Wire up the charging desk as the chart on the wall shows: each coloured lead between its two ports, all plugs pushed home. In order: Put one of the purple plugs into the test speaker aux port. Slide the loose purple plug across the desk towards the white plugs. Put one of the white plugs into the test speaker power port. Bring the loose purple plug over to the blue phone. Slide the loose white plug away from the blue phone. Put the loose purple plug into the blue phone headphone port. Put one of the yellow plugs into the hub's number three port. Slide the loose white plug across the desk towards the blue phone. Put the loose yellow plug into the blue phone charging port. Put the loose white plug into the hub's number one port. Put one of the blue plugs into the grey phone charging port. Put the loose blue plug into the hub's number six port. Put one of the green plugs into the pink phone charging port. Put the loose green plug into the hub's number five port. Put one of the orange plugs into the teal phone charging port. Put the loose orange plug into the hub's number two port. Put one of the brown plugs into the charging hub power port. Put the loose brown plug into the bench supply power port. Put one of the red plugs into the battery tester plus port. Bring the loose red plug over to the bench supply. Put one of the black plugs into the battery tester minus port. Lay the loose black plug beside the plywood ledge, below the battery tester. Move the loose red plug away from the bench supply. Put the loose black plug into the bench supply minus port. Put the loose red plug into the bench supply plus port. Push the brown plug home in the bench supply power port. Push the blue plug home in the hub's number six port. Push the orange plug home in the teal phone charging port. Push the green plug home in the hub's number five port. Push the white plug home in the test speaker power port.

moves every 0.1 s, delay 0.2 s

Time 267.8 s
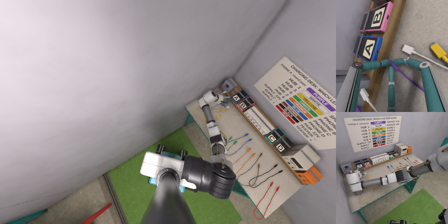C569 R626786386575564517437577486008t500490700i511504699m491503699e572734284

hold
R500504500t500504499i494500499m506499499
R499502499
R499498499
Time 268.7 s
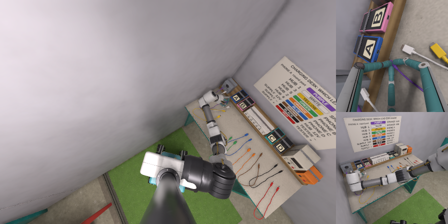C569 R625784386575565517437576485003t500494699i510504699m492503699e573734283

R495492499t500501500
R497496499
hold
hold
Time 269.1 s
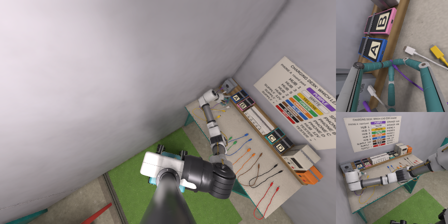C569 R624780386575565517437576486003t500494698i509503699m492503699e573734283

hold
R499498498500494500500
R499495497500488500500
R499494496501484500500
R499493496501482500500
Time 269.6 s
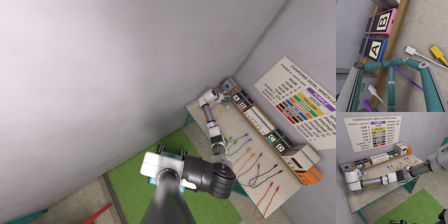C569 R624779386574565519438576484003t500494698i509503699m492503699e575735280

R499493496501481500500
R500493496500481499500i495499499
R499493497500484499500
R499494497500487499500
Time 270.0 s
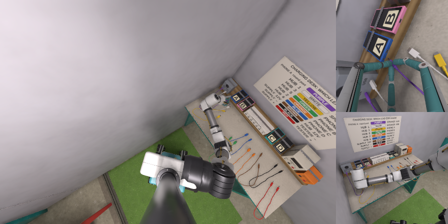C569 R623777386569564534442577472003t500494698i509503699m492503699e583736270

hold
hold
hold
R499499500
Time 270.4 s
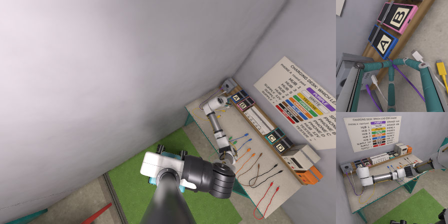C569 R623775386564564543447577464003t500494698i510504699m492503699e587736265

hold
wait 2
R500500500
R501500500
R502501501
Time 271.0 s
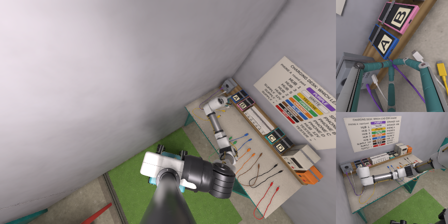C569 R623775386564564543447577464003t500494698i510504699m492503699e587736265

R502500501
R502500501
R502500501
hold
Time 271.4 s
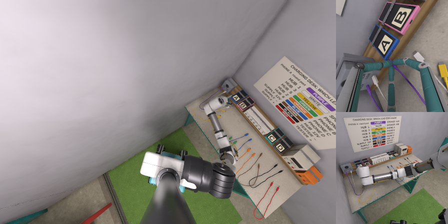C569 R624775387564564543447577464003t500494698i510504699m492503699e587736265

hold
R500500500
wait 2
R501501501
R502501501
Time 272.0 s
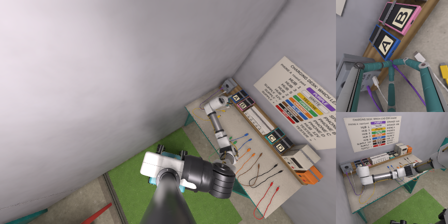C569 R625775387564564543447577464003t500494698i509504699m492503699e587735266

R502501502
R501500501t500497501i500501501m499501500
R500500501
R500500500t500498501
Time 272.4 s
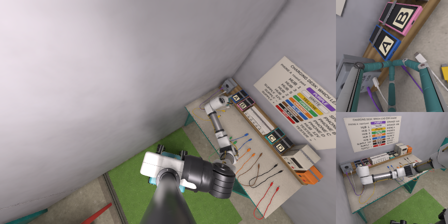C569 R626775387564564543447577464000t500494698i507503698m494503699e588735266

hold
hold
hold
hold
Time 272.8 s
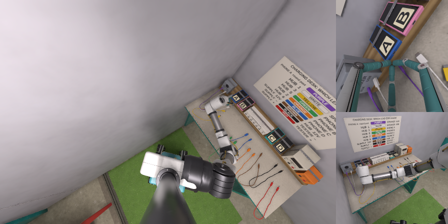C569 R626775388564564543447577464003t500492699i507504699m493504699e588735266

R492509502500506500500t500495500i504502500m496503500
R487518505500511501500t500492500i507504500m493504500
R487525506500512501500
R493525505499510501500
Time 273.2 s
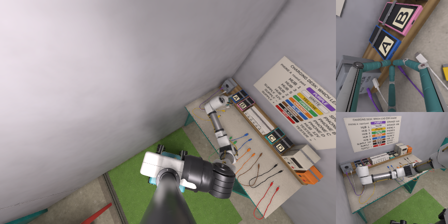C569 R624778388565564540445577467012t500487700i510506699m489506699e584736269

R497521501
R499513500t500503500i498498500m502499500
R499508499t500505500i496497500m503498500
R500505499t500505500i496498500m503498500
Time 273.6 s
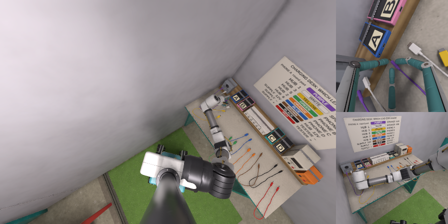C569 R623785389568565534442576471018t500484699i513507699m487508699e579736274

R499504499t500505500i496498500m503499501
R499504499i497500500m503500501
R499504500t500501500i499501500m501502500
Rt500503498i495499498m504500498
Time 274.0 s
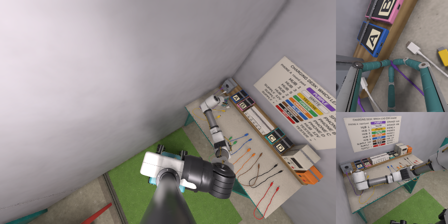C569 R623786389568565534442576471006t500491700i509503699m490503699e579736274

R500504500
R500503499t500504499i494499499m505500499
R499498499t500503500i494500499
R499493499501500499500
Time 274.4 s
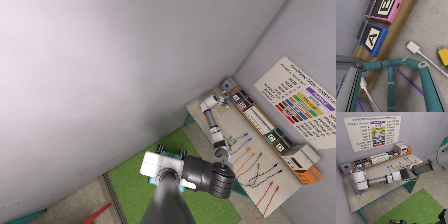C569 R624786389568565534442576471004t500493698i509502698m491502698e579736275

R498488499501500498500m505500499
R496485498503500495500t500501499i495498498m506498498
R494485497504500492500i494498498
R493487496506500489500t500501500m504499499
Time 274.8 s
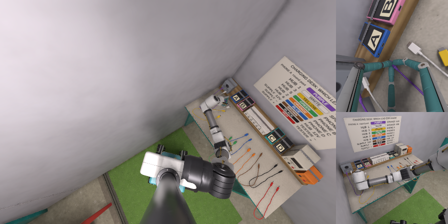C569 R623783389569563534443577472001t500495698i507503699m492503698e580736273

R493489496506500487500i497499499m502500500
R493491497506500487500t500498501i501502501m499502501
R495494498504500491500m499501501
Ri501501501
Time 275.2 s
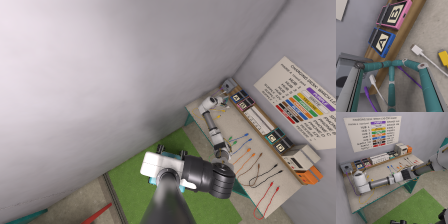C569 R622778388577552538454586477001t500494699i506503698m493503698e579738271

R499499499501500498500m500500501
R499500499
hold
hold
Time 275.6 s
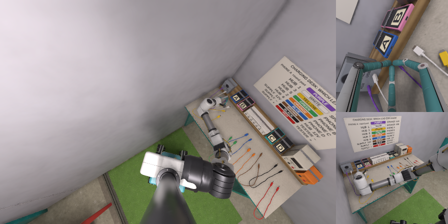C569 R621777388579548539458588479003t500492699i507504699m493504700e579738271

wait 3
R500502500499500502500t500495500i504502500m496502500
R502504501497499505500t500492500i507504500m493504500
R503506503496498509500
R504507504495497511500
R504508503495497511500
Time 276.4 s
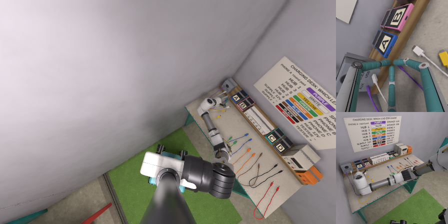C569 R622778388577551539455586477015t500486699i512507699m488507700e579737271

R504508502495497509500
R502505501496498506500
hold
hold
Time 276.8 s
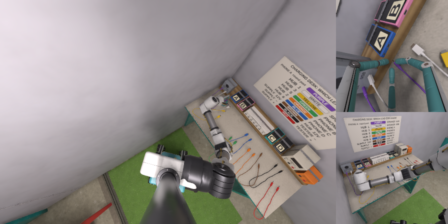C569 R623782389569561538446579470019t500484699i514508699m486508700e581736272

R499500500
hold
hold
R498505500501500501500
